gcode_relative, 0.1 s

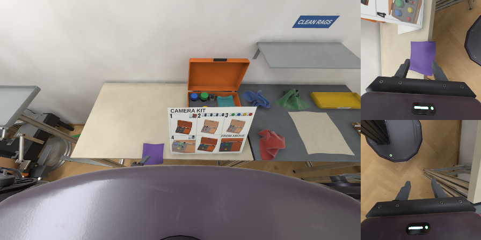R 102 -338 -9, 20 15 -97, 98 -2 20, 55. L 236 171 61, 69 -25 -68, -70 0 -71, 58. Base. Head 0 60. Camera 118 -1 728, 50 0 -87, 0 -100 0

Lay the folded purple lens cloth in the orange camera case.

T2 G91 G1 X-5.8 Y0.4 Z-3.9 A0.0 B-3.2 C0.2 S57.9
